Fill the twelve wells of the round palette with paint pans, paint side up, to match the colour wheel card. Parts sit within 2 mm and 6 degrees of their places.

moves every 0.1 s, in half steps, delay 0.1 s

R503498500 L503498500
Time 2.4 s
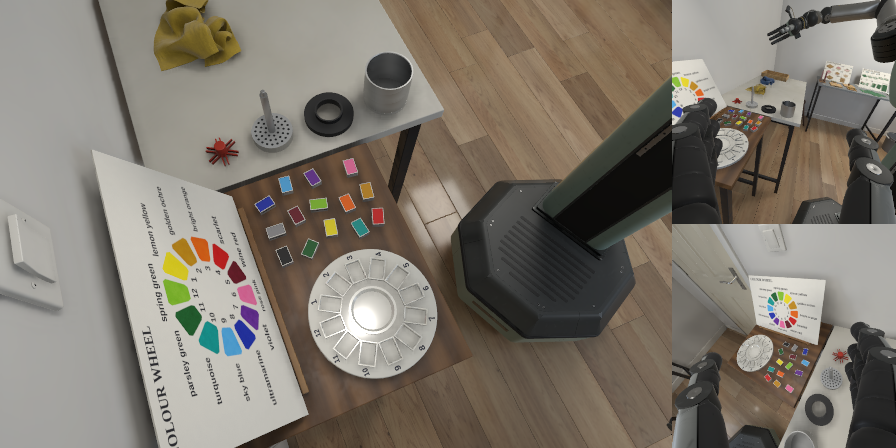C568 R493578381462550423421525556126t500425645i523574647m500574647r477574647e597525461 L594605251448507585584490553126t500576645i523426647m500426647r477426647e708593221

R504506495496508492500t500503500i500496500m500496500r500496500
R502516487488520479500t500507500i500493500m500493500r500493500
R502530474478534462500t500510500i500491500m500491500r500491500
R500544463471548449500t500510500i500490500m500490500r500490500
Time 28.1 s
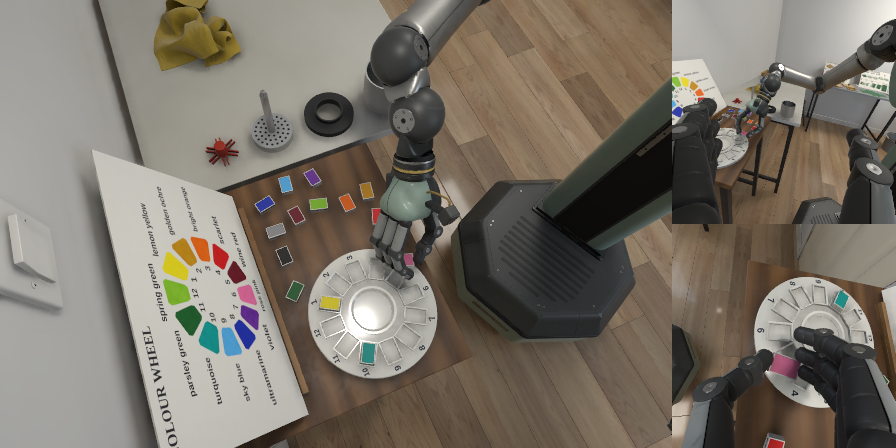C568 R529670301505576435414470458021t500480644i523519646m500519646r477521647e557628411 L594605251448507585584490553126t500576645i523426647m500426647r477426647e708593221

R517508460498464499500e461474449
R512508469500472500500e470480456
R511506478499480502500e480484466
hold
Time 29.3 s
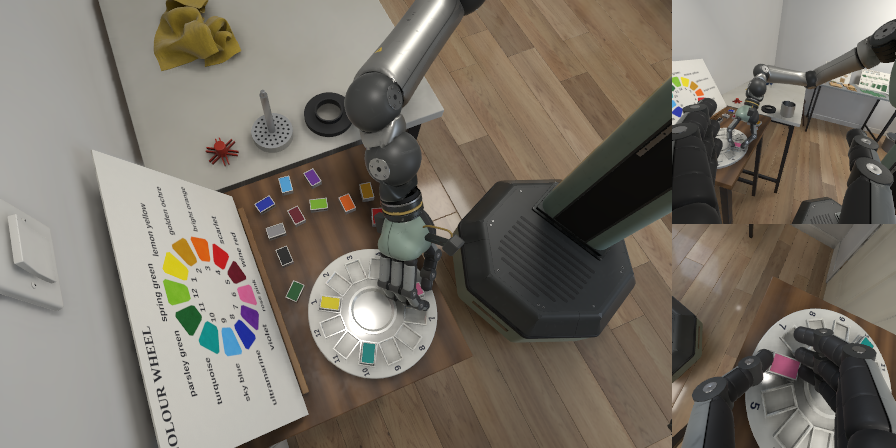C568 R532676291523576439429470436021t500480644i523519646m500519646r477521647e548622399 L594605251448507585584490553126t500576645i523426647m500426647r477426647e708593221

R502504501t500499500r500501500
Ri500501500m500501500
Rt500499500i500502500m500502500r500501500
Rt500499500r500502500
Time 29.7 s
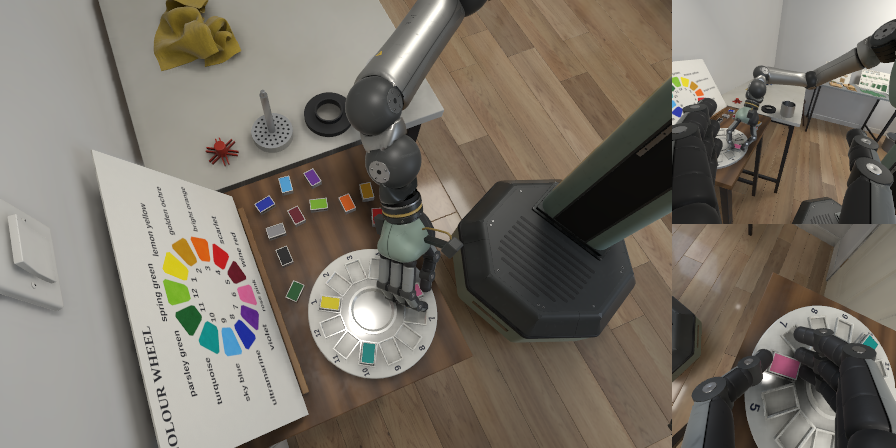C568 R532677291523576439429470436022t500479645i523519646m500519646r477522647e548623399 L594605251448507585584490553126t500576645i523426647m500426647r477426647e708593221

Rt500498500i500503500m500503500r500502500
Ri500502500m500502500
R502496501t500498500i500502500m500502500
R502482501t500498500
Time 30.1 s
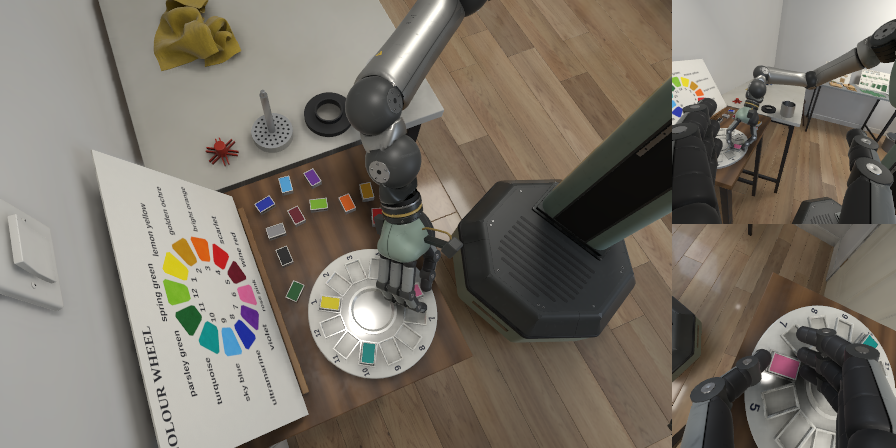C568 R532677291523576439429470436026t500477645i523522646m500522646r477523647e548623399 L594605251448507585584490553126t500576645i523426647m500426647r477426647e708593221

R499468504i500501500m500501500
R495468521494504501500
R491478543492508501500t500501500i500499500m500499500r500498500
R483484567488512503500t500504500i500495500m500495500r500495500
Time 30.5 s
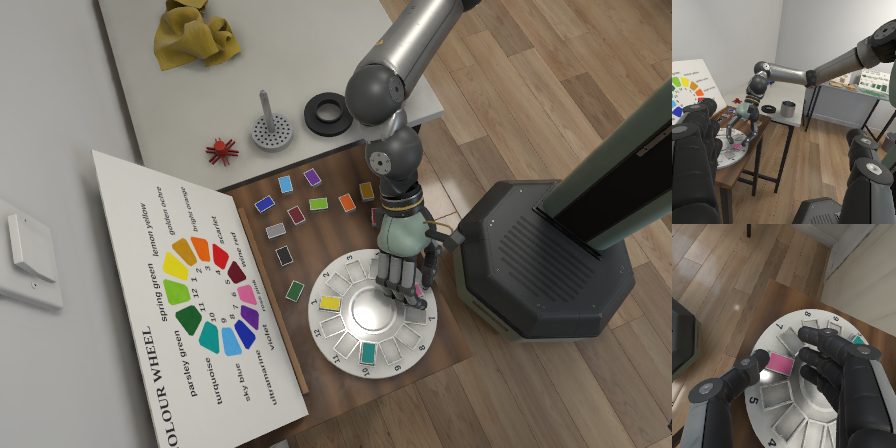C568 R531672292522575438429469437029t500476645i523523646m500523646r477524647e548621402 L594605251448507585584490553126t500576645i523426647m500426647r477426647e708593221

R478488578483514503500r500495500
R476496584482516504500i500499500m500499500r500498500
R475502585484518505500t500501500i500499500m500499500r500499500
R476512584482516507500r500499500
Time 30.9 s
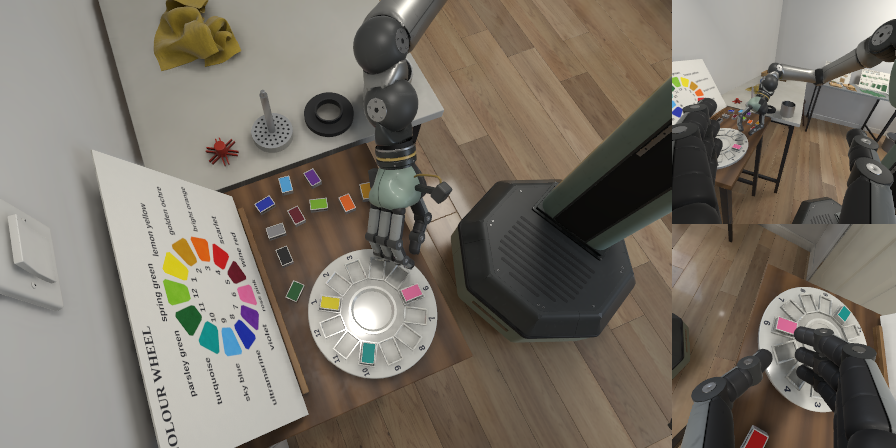C568 R526670308512569428424461449022t500479645i523519646m500519646r477519647e554618423 L594605251448507585584490553126t500576645i523426647m500426647r477426647e708593221

R476518579484516508500t500502500i500498500m500498500r500498500
R481520566488514506500t500501500i500499500m500499500r500499500
R490518545492508504500t500503500i500499500m500499500r500498500
R496512522496504502500t500500501r500499500
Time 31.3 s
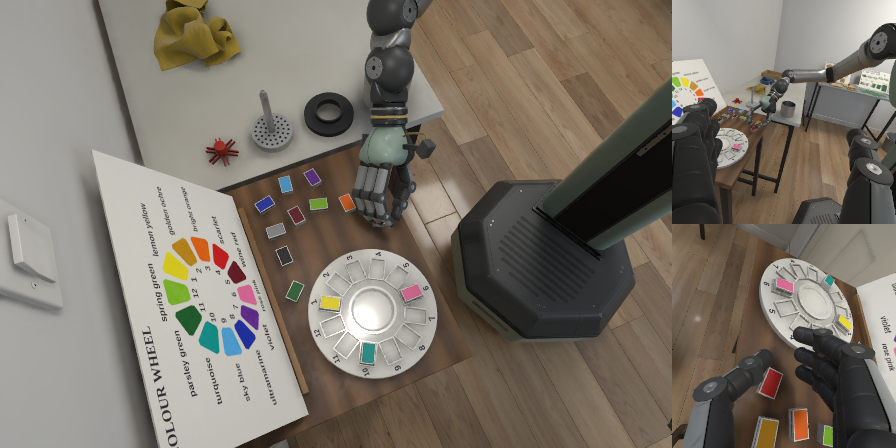C568 R520673325500561421421452463020t500480645i523518646m500518646r477518647e565615440 L594605251448507585584490553126t500576645i523426647m500426647r477426647e708593221

Rr500500499
Rt500499500r500501500
hold
hold
hold
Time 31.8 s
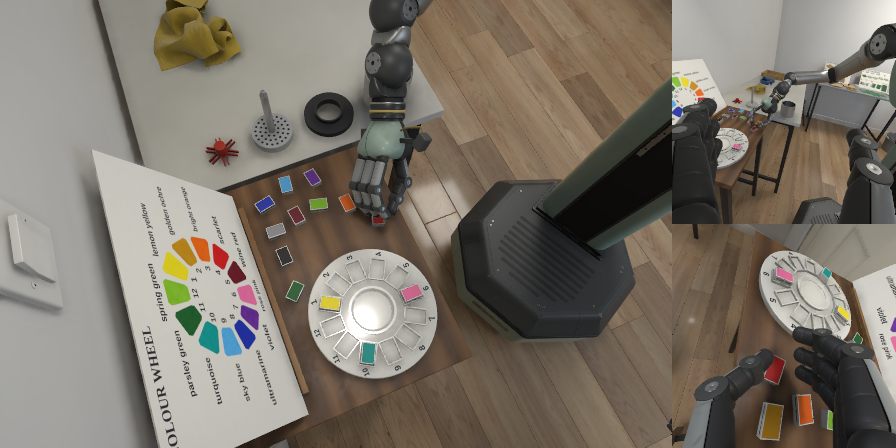C568 R520674328498559420421450465019t500480645i523518646m500518646r477518647e567615442 L594605251448507585584490553126t500576645i523426647m500426647r477426647e708593221

hold
R503498500
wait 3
R502508501
R502520501
R502524501
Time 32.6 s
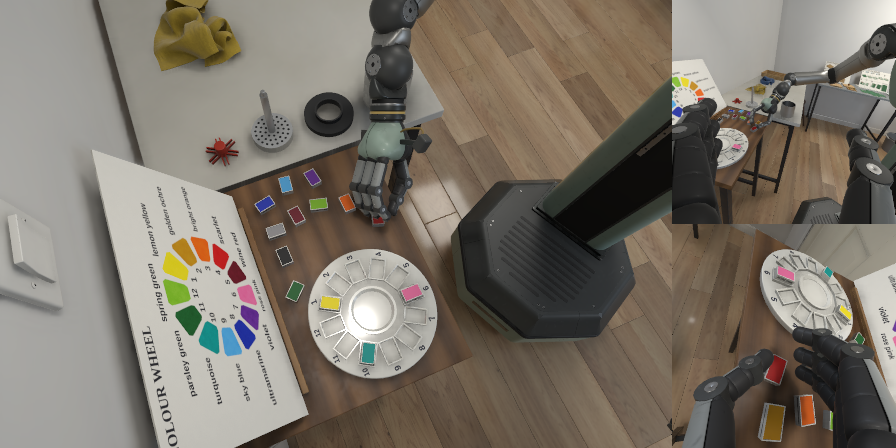C568 R520676328498559420420450465019t500480645i523518646m500518646r477518647e567615442 L594605251448507585584490553126t500576645i523426647m500426647r477426647e708593221

R504522501t500502500i500499500m500499500r500498500
R502516501t500505500i500495500m500495500r500495500
R502510501
Rt500505500i500495500m500495500r500495500
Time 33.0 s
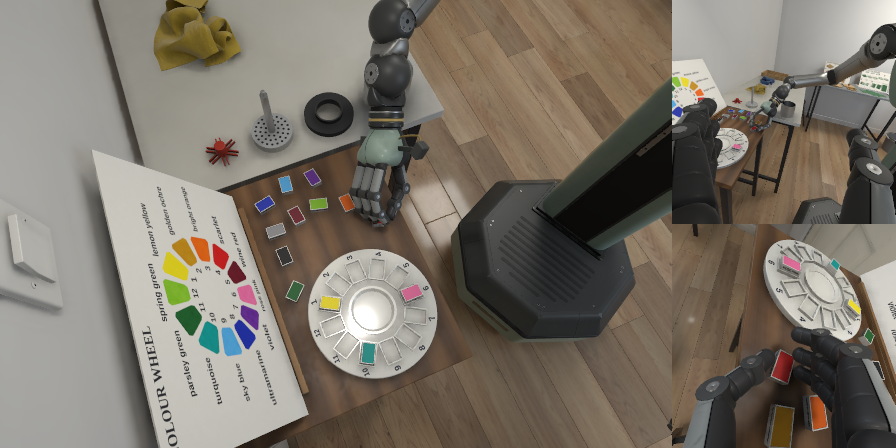C568 R520681327498559420420450465015t500483645i523515647m500515647r477515647e568618441 L594605251448507585584490553126t500576645i523426647m500426647r477426647e708593221

Rt500502500i500499500m500499500r500499500
Rt500503499i500499500m500499500r500498500
Rt500503499i500499500m500499500r500497499
R502496501
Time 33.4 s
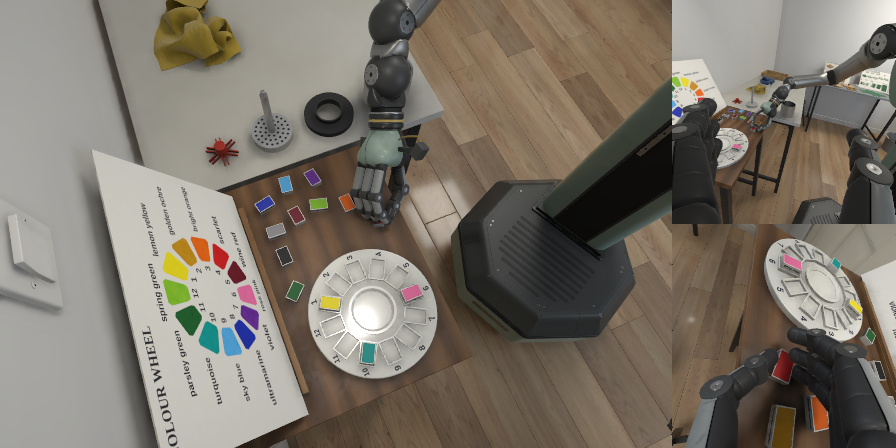C568 R520681327498559420420450465009t500485645i523512646m500512646r477514647e568618440 L594605251448507585584490553126t500576645i523426647m500426647r477426647e708593221

R502482501
R504466498
R502464484500502500500r500497499
R499472467500506500500
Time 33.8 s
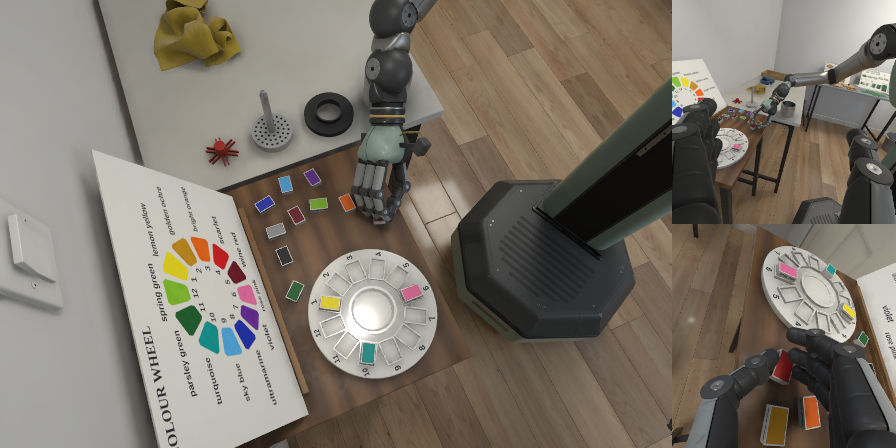C568 R520676327498560420420450465008t500486645i523512646m500512646r477513647e568616441 L594605251448507585584490553126t500576645i523426647m500426647r477426647e708593221

R500474446499510502500
R498476432499514502500
R497484426499514502500
R499492427499514502500
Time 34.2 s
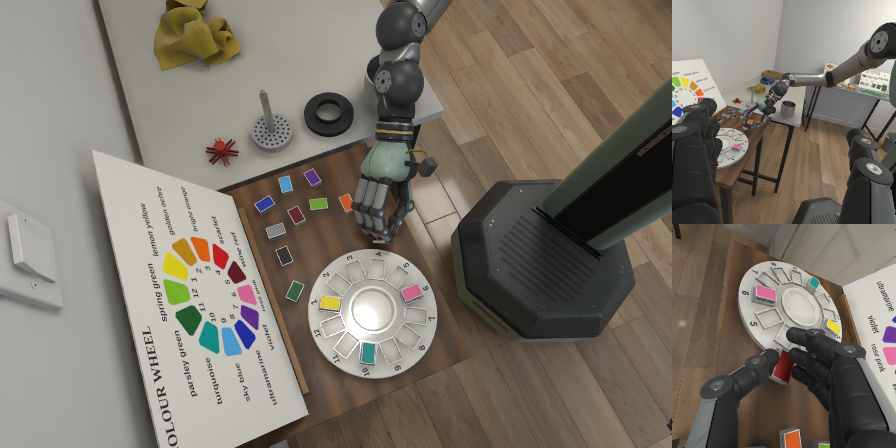C568 R519672314491559420418450472008t500486645i523512646m500512646r477513647e566621436 L594605251448507585584490553126t500576645i523426647m500426647r477426647e708593221

R500500443500512500500
R500506460500508500500
R500504480
hold
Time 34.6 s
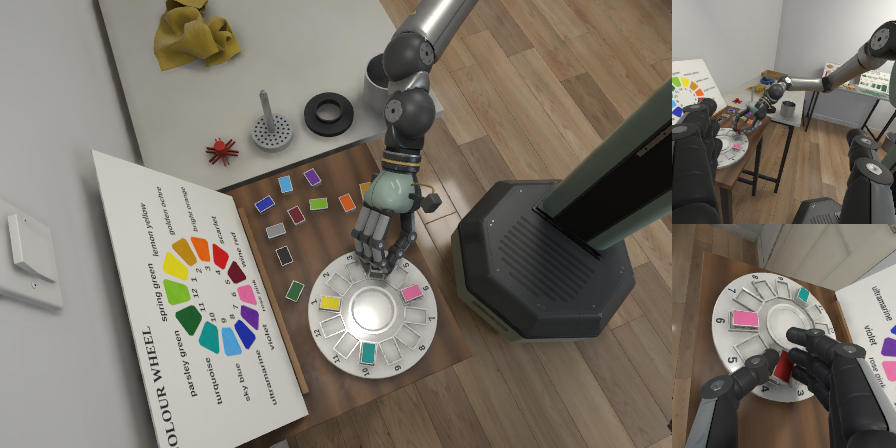C568 R518672302485559421416450478008t500486645i523512646m500512646r477513647e566628426 L594605251448507585584490553126t500576645i523426647m500426647r477426647e708593221

hold
hold
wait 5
R500510503
R499520502
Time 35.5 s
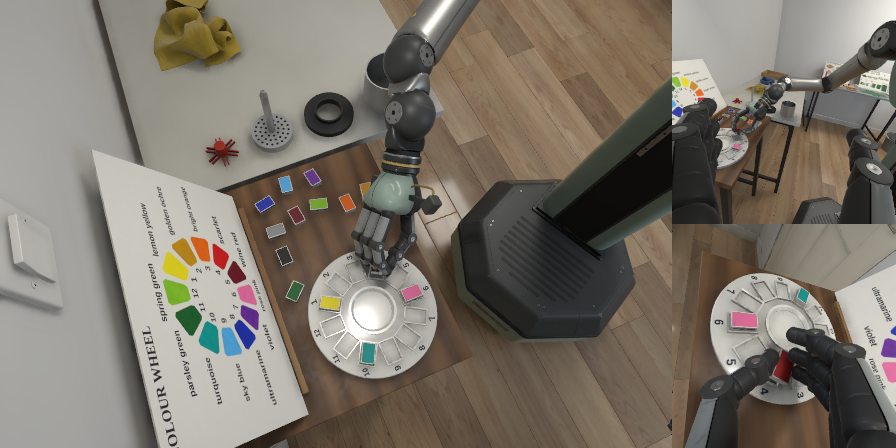C568 R518672302485559421416450478008t500486645i523512646m500512646r477513647e566628425 L594605251448507585584490553126t500576645i523426647m500426647r477426647e708593221

R502518501501500498500
R502510501
R502506501t500501500r500499500
R502504501t500499500r500501500
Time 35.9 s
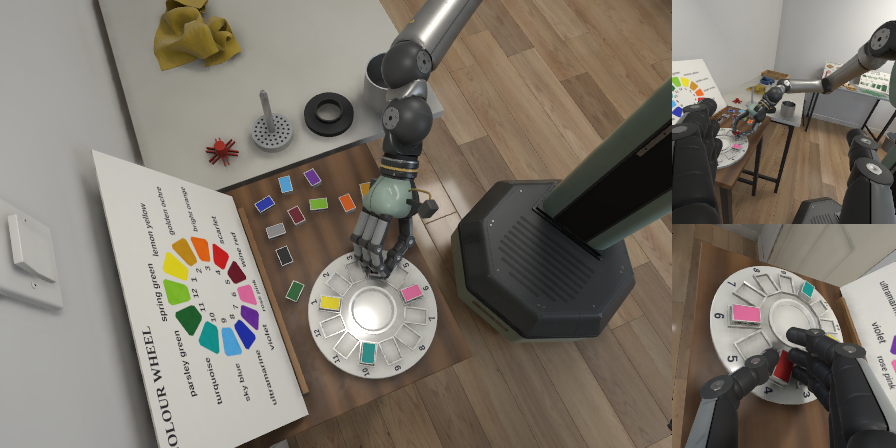C568 R518676303485560421416450478008t500486645i523512646m500512646r477513647e566629424 L594605251448507585584490553126t500576645i523426647m500426647r477426647e708593221

R502502501i500501500m500501500
Rt500499500i500502500m500502500r500501500
Rt500498500r500501500
Rt500497500i500503500m500503500r500503500
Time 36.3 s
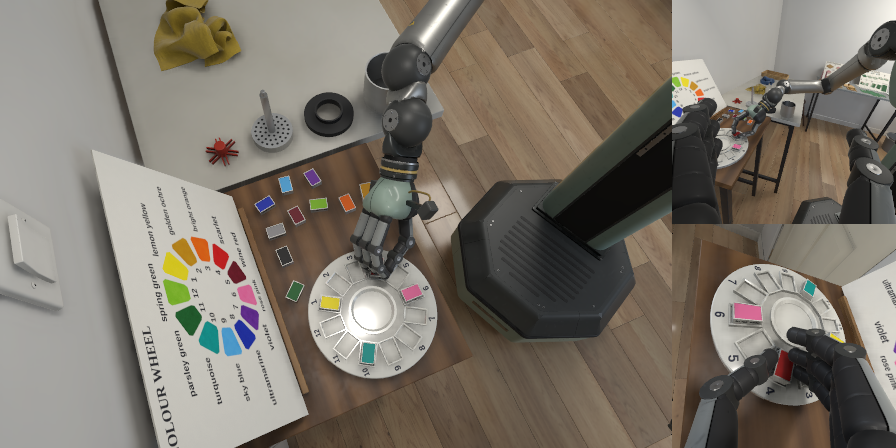C568 R518677303485560421416450478009t500485645i523512646m500512646r477515647e566630424 L594605251448507585584490553126t500576645i523426647m500426647r477426647e708593221

Rt500497500r500502500
Ri500502500m500502500
R502484501t500499500i500502500m500502500
R502468501
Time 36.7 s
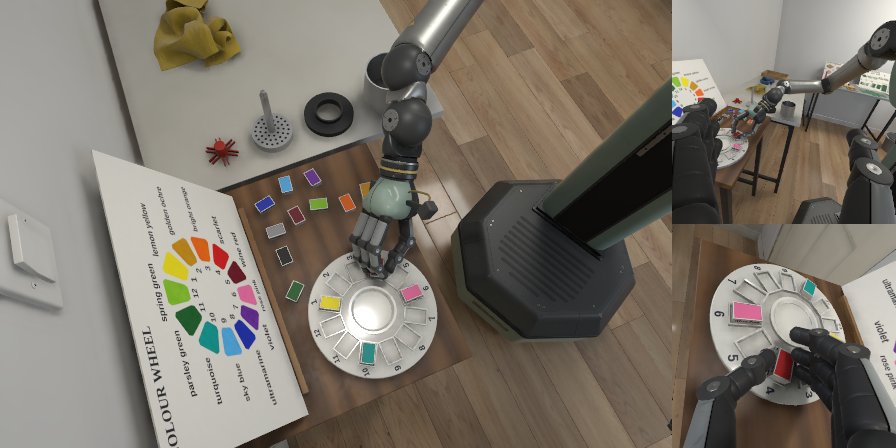C568 R518677303485560421416450478015t500482645i523515646m500515646r477517647e566630424 L594605251448507585584490553126t500576645i523426647m500426647r477426647e708593221

R508472503
R514488508
R513498509
R506498505
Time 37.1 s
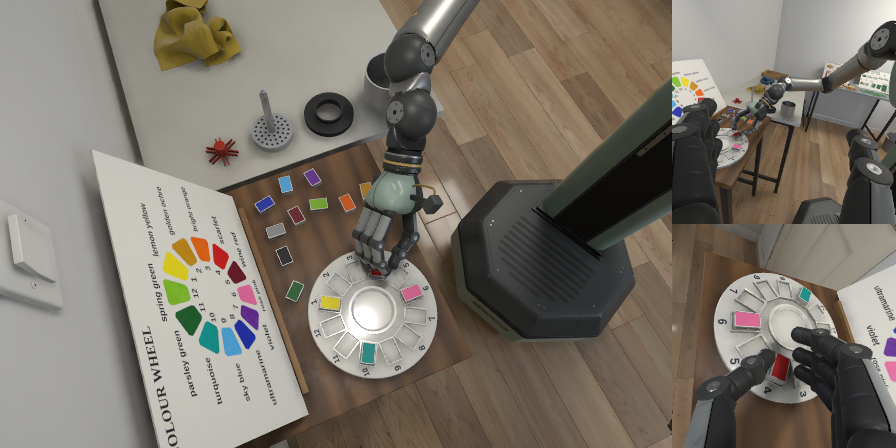C568 R519673303485560421416450478016t500482645i523516646m500516646r477517647e566628426 L594605251448507585584490553126t500576645i523426647m500426647r477426647e708593221

hold
hold
R509498504
R516498509
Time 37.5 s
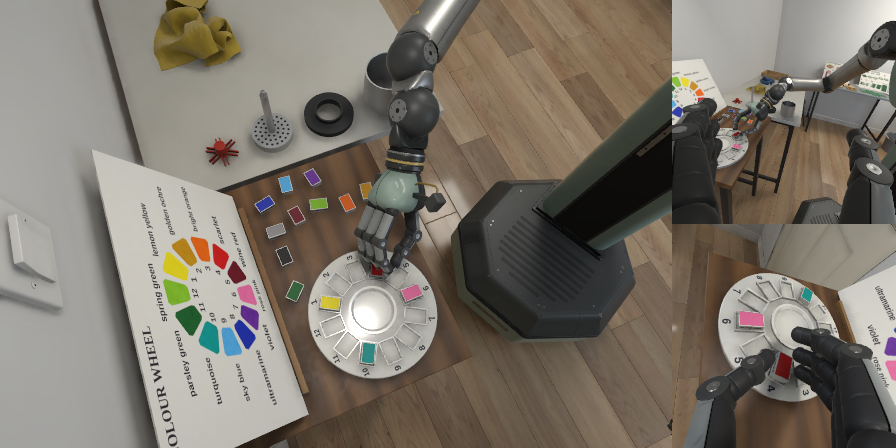C568 R520673304485560421416450478017t500482645i523516646m500516646r477517647e566628426 L594605251448507585584490553126t500576645i523426647m500426647r477426647e708593221

R519496511
R517498510
R510502507
R502506504
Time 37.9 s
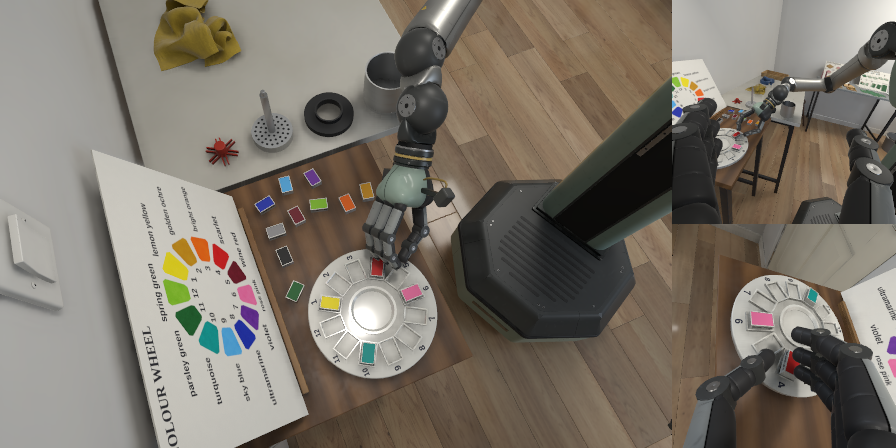C568 R523672306485560421416450478017t500482645i523516646m500516646r477517647e568628429 L594605251448507585584490553126t500576645i523426647m500426647r477426647e708593221

R499508502
R500506500
hold
R502500501
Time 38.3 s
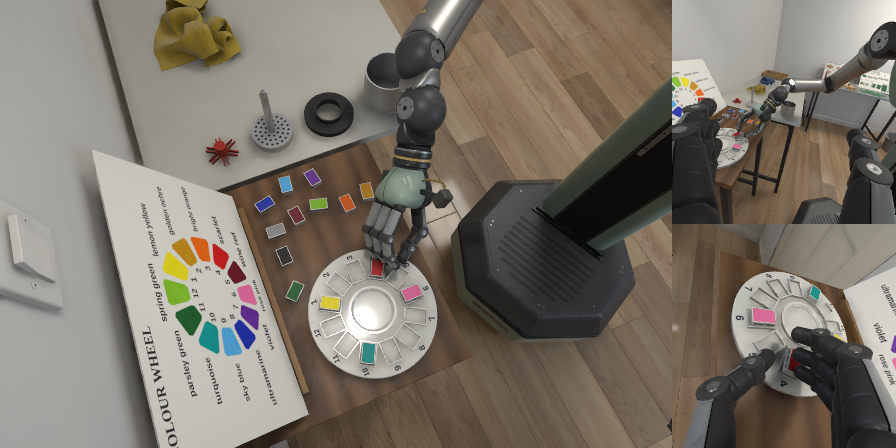C568 R523674306485560421416450478017t500482645i523516646m500516646r477517647e569628429 L594605251448507585584490553126t500576645i523426647m500426647r477426647e708593221

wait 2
R503492500
R504486498
R496488495
R490494493
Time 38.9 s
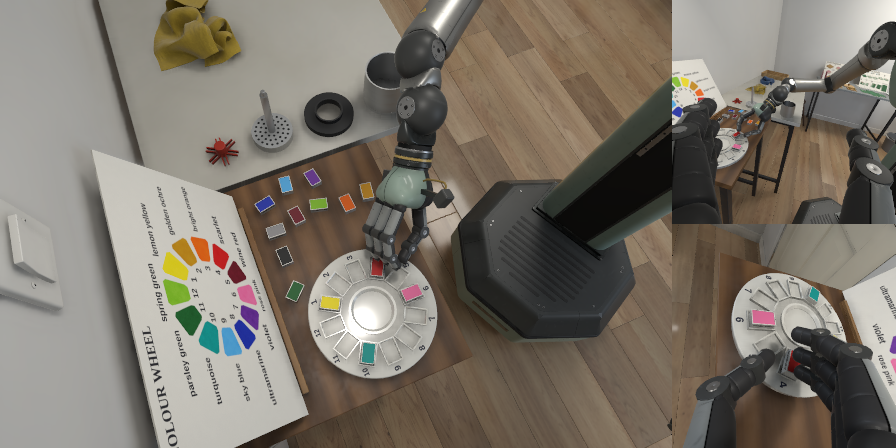C568 R523673305485560421416450478017t500482645i523516646m500516646r477517647e568628429 L594605251448507585584490553126t500576645i523426647m500426647r477426647e708593221

R488496493
R489496495
hold
R500498500
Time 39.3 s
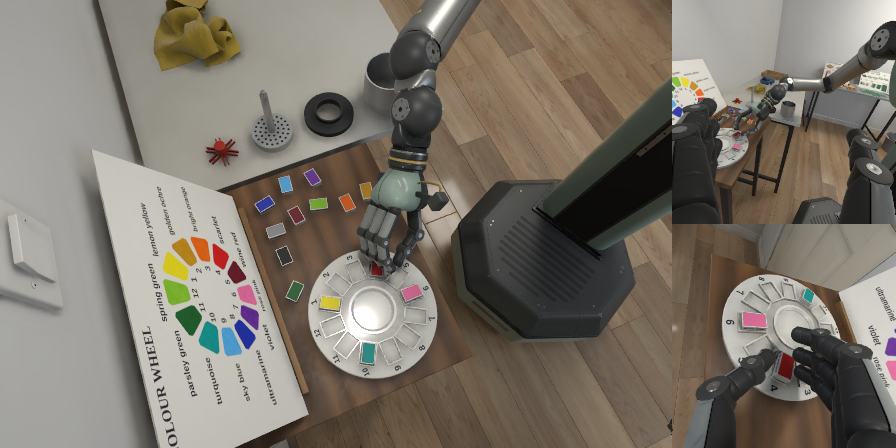C568 R520672304485560421416450478017t500482645i523516646m500516646r477517647e567628427 L594605251448507585584490553126t500576645i523426647m500426647r477426647e708593221

hold
hold
R508498506
R512498511
R508500509
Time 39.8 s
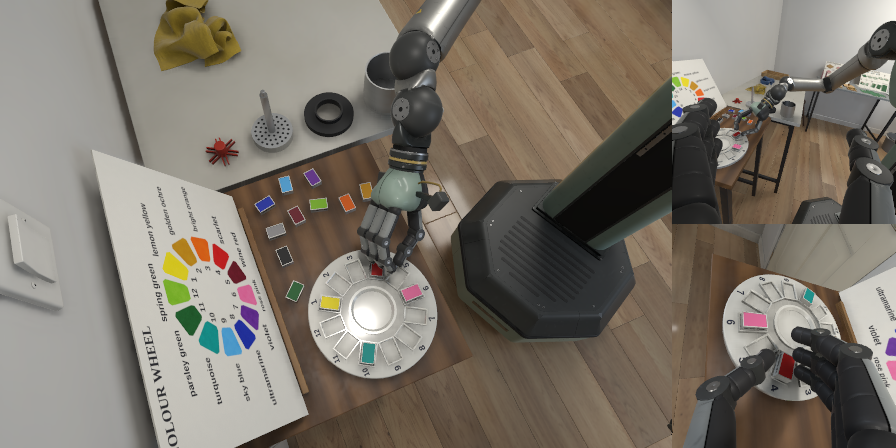C568 R521672304485560421416450478017t500482645i523516646m500516646r477517647e567628427 L594605251448507585584490553126t500576645i523426647m500426647r477426647e708593221

R504506505
R500506503
R499504502
R499502502
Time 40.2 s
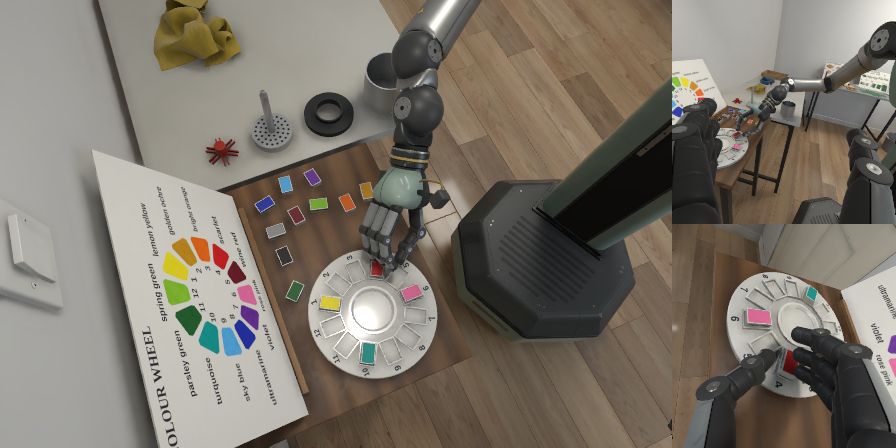C568 R521673305485560421416450478017t500482645i523516646m500516646r477517647e568628428 L594605251448507585584490553126t500576645i523426647m500426647r477426647e708593221

hold
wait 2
R504494498
R505490496
R504492495
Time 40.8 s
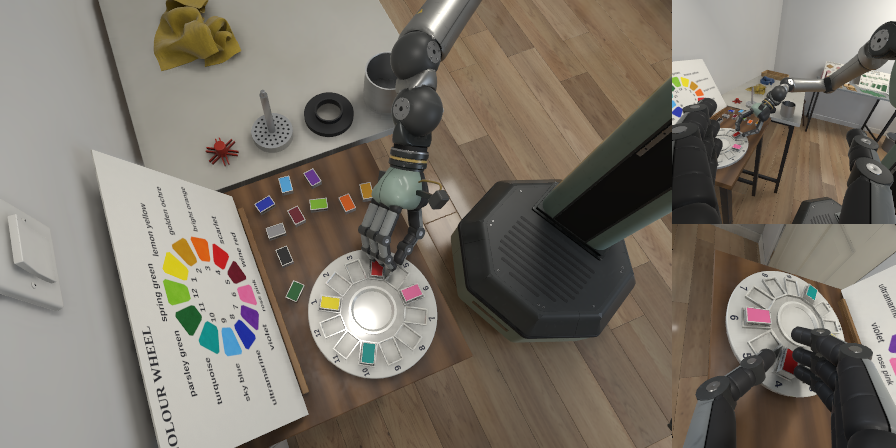C568 R521674305485560421416450478017t500482645i523516646m500516646r477517647e568628428 L594605251448507585584490553126t500576645i523426647m500426647r477426647e708593221

R501494496
R500496497
R498498499
hold
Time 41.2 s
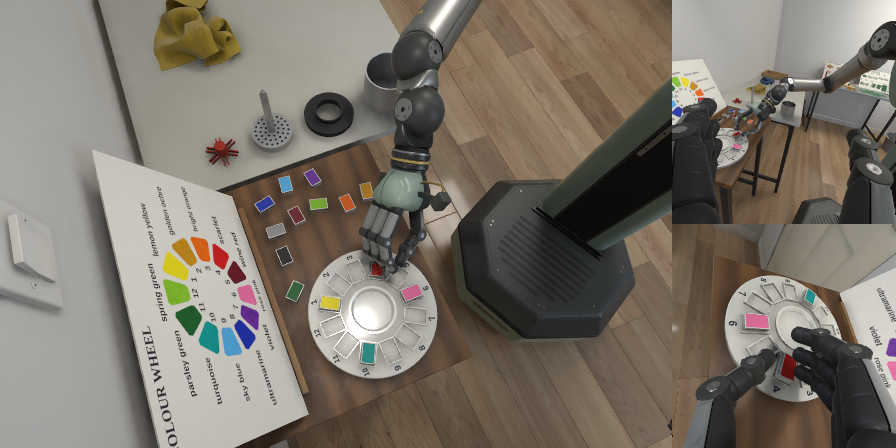C568 R521672304485560421416450478017t500482645i523516646m500516646r477517647e567628427 L594605251448507585584490553126t500576645i523426647m500426647r477426647e708593221

hold
hold
R506496509498506493500
R510496517497512483500
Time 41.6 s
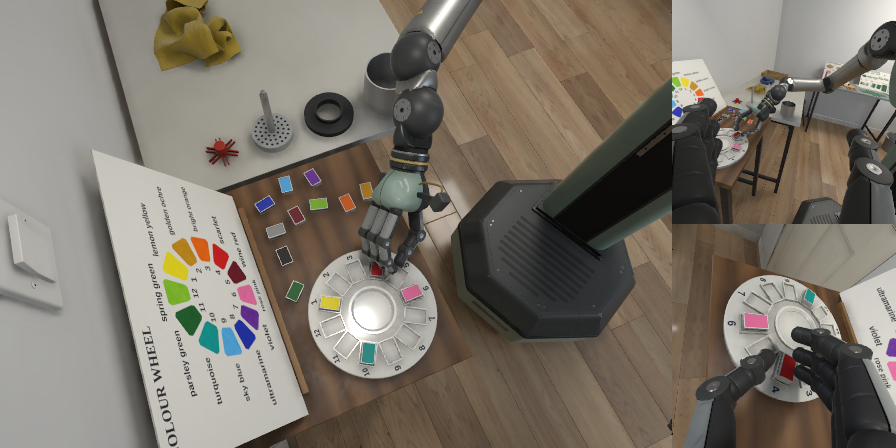C568 R521672304485559421416451479017t500482645i523516646m500516646r477517647e567628427 L594605251448507585584490553126t500576645i523426647m500426647r477426647e708593221

R512498521497514480500
R510496520496512482500
R508498513498506489500
hold
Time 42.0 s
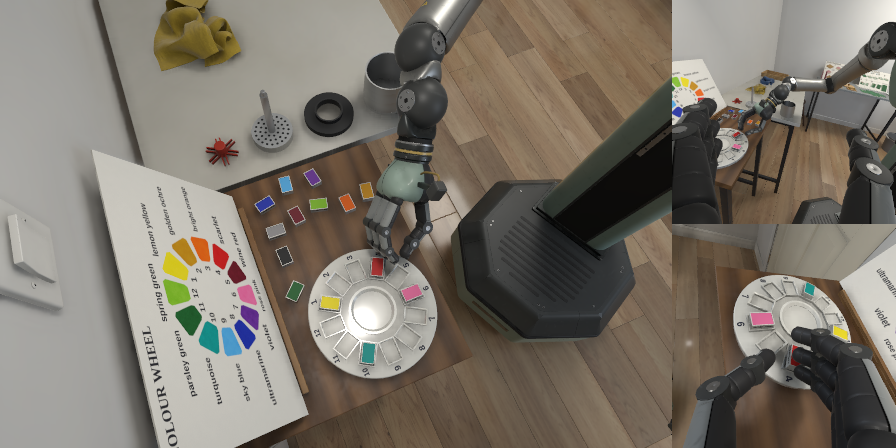C568 R523672308486559421408462488017t500482645i523516646m500516646r477517647e570628430 L594605251448507585584490553126t500576645i523426647m500426647r477426647e708593221

hold
R502508501
R503518502
R503520502
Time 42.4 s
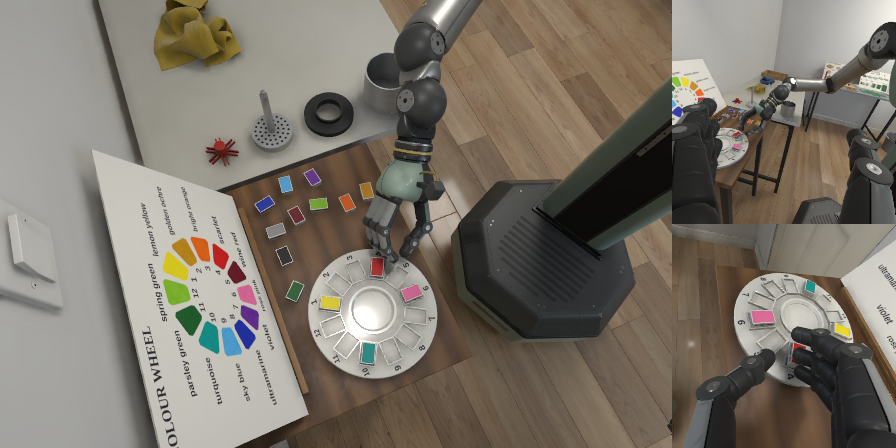C568 R523673308486560421408463488017t500482645i523516646m500516646r477517647e570628430 L594605251448507585584490553126t500576645i523426647m500426647r477426647e708593221

R502514501500502500500
R501506498
R501500496500500500500
hold
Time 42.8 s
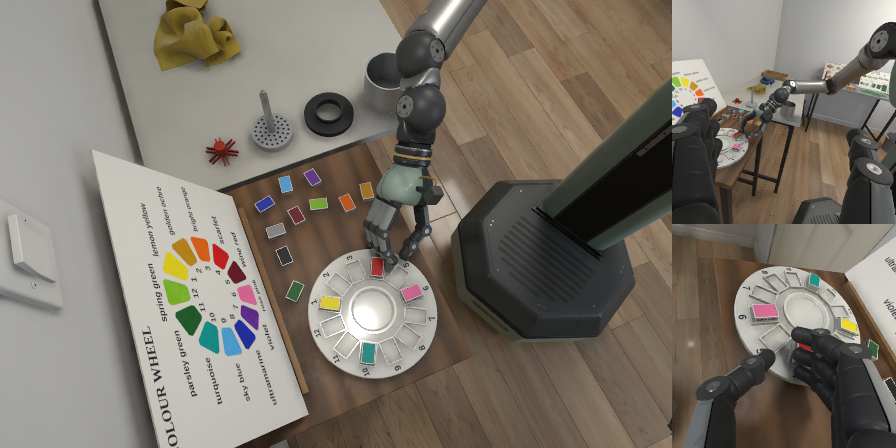C568 R524676308486560421408463489017t500482645i523516646m500516646r477517647e572630430 L594605251448507585584490553126t500576645i523426647m500426647r477426647e708593221

R501498498
R501498498
hold
R502496504
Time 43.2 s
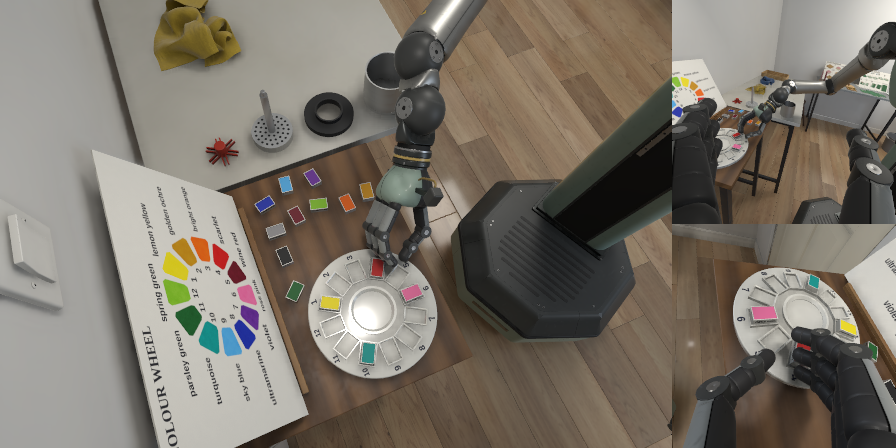C568 R523676307486560421408463489017t500482645i523516646m500516646r477516647e571630429 L594605251448507585584490553126t500576645i523426647m500426647r477426647e708593221

R502494507r500500499
R502484507
R502478504
R502482501
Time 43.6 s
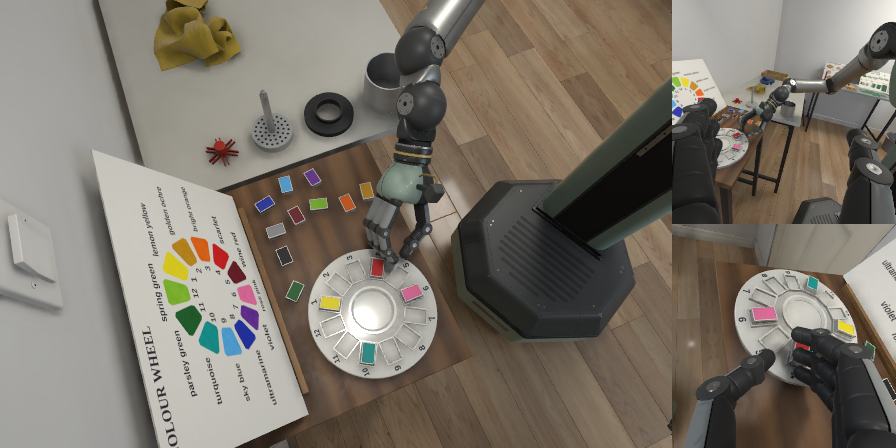C568 R523674308486560421408463489017t500482645i523516646m500516646r477516646e571629430 L594605251448507585584490553126t500576645i523426647m500426647r477426647e708593221

Rr500500501
R502498501
hold
R500498503500502500500t500498500i500502500m500502500r500502500
R496494509500510500500t500495500i500505500m500505500r500505500
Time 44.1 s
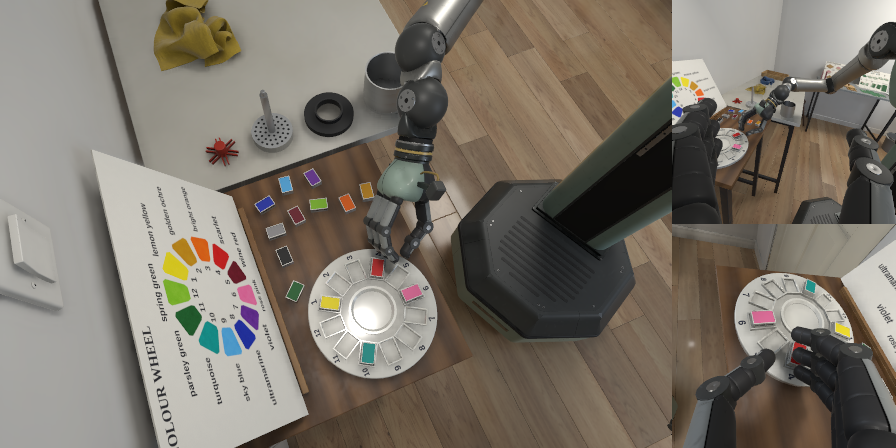C568 R523673308486560421408463489017t500482645i523516646m500516646r477516647e571629430 L594605251448507585584490553126t500576645i523426647m500426647r477426647e708593221

R491488516500518500500t500492500i500508500m500508500r500508500
R487486525500528500500
R482488531500536500500
R479492532499538502500
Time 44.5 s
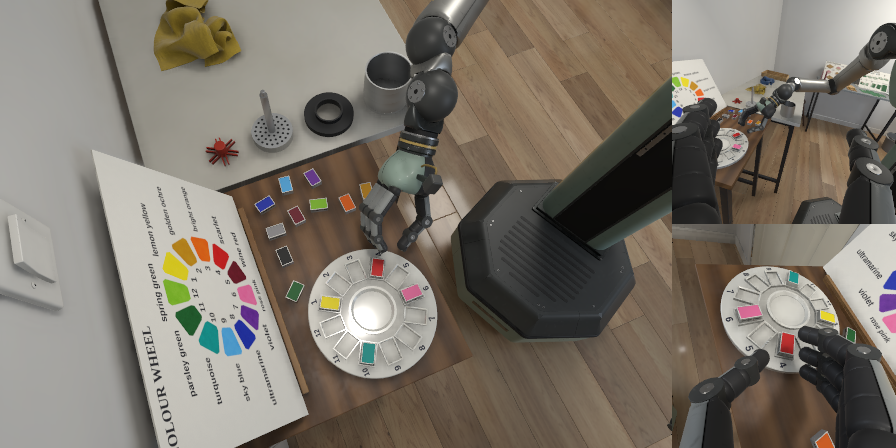C568 R521671312473560425407463504031t500475645i523524647m500524647r477524647e574629433 L594605251448507585584490553126t500576645i523426647m500426647r477426647e708593221

R479494532499538502500
R480496530500538500500
R480498530500538500500e535520496
R478500531499538502500e535522493
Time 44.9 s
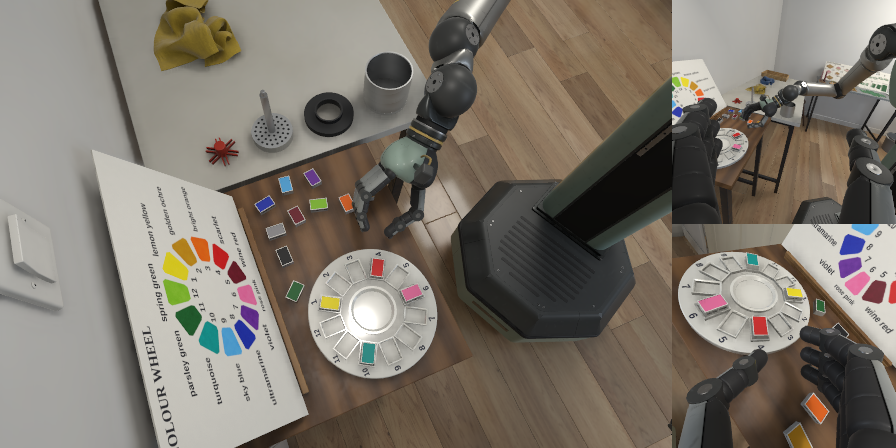C568 R515670319453560436412463530033t500474645i523525647m500525647r477525647e584633435 L594605251448507585584490553126t500576645i523426647m500426647r477426647e708593221

R479502529499536502500
R479504529500536500500
R479506529500538500500
R478510531502538501500
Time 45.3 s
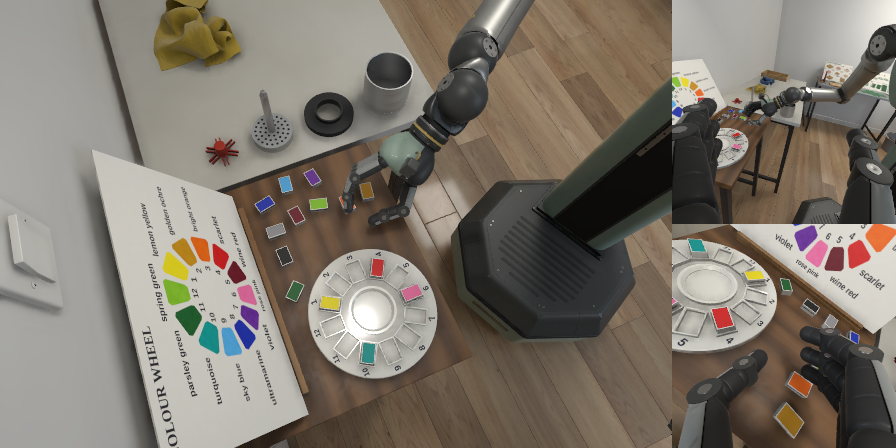C568 R510671327437560451424463554033t500474645i523525647m500525647r477525647e591638433 L594605251448507585584490553126t500576645i523426647m500426647r477426647e708593221

R479512529502536501500
R484512525499530502500
R489512519499522502500e490506483
R493506512502512501500e488502489
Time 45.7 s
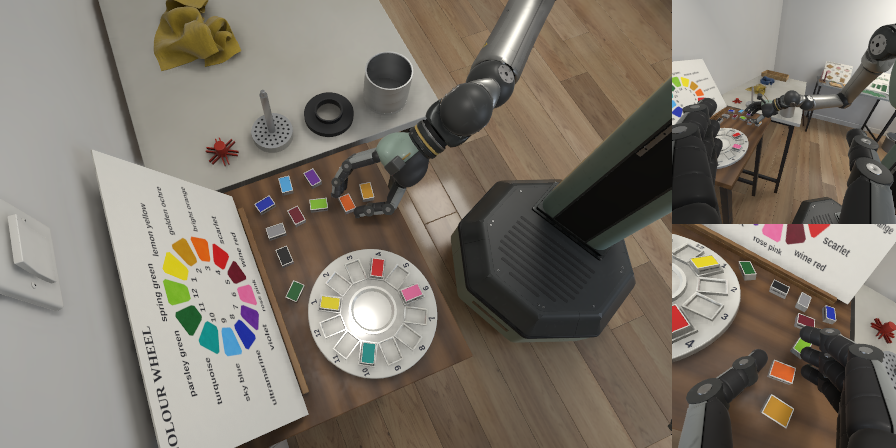C568 R506674333427560468439463570033t500474645i523525647m500525647r477525647e595642427 L594605251448507585584490553126t500576645i523426647m500426647r477426647e708593221

hold
hold
hold
R499508502499502502500
R499520502
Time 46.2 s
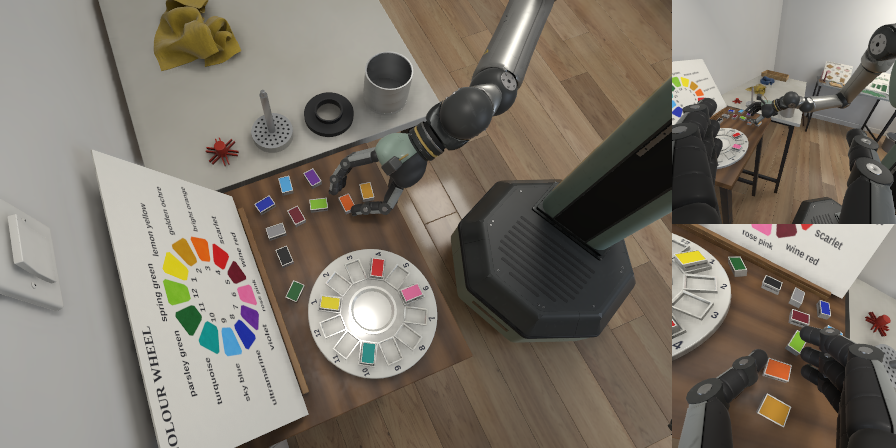C568 R505675333426560471442462572033t500474645i523525647m500525647r477525647e594642426 L594605251448507585584490553126t500576645i523426647m500426647r477426647e708593221

R502524501
R502524501t500502500i500498500m500498500r500497500
R502518501t500505500i500495500m500495500r500494500
R502508501
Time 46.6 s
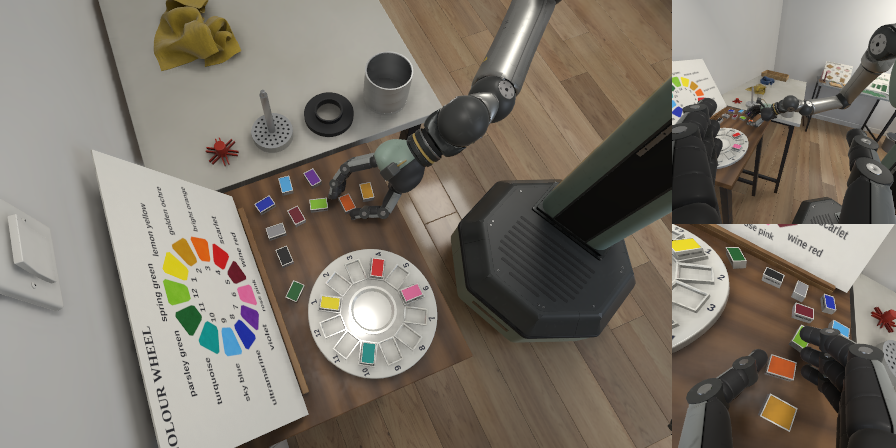C568 R505680333425560471442462572032t500474645i523524647m500524647r477524647e595643425 L594605251448507585584490553126t500576645i523426647m500426647r477426647e708593221

Rt500505500i500495500m500495500r500496500
Rt500503499i500499500m500499500r500498499
Rt500503499i500499500m500499500r500498499
Rt500503499i500499500m500499500r500496499
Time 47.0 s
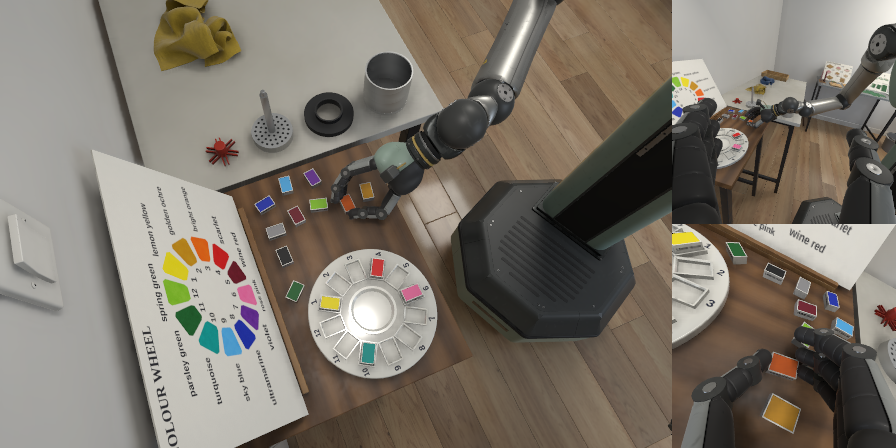C568 R505681333425559471442462572023t500478645i523519647m500519647r477520647e595643425 L594605251448507585584490553126t500576645i523426647m500426647r477426647e708593221

R499496502
R500482503
R501466498
R504464478e480502483
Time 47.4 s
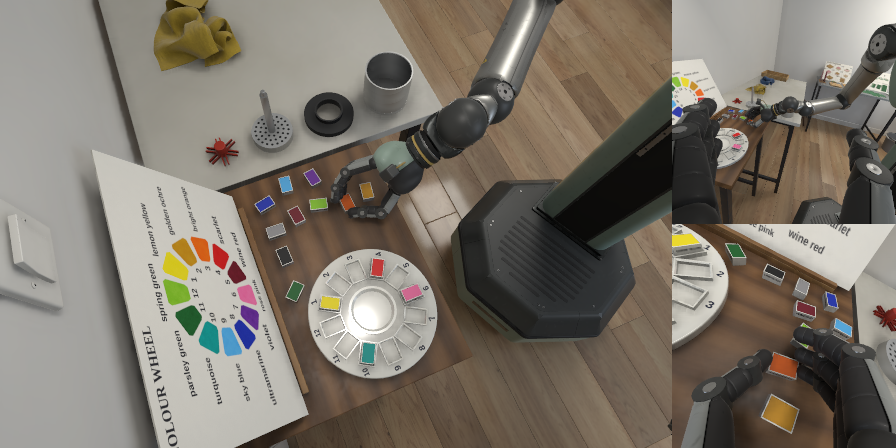C568 R505679334425559471442462572022t500479645i523518646m500518646r477519647e595643425 L594605251448507585584490553126t500576645i523426647m500426647r477426647e708593221

R506468455e470510460
R508472429500502500500e461518432
R509476410e455520410
R509484403500502500500e457516399
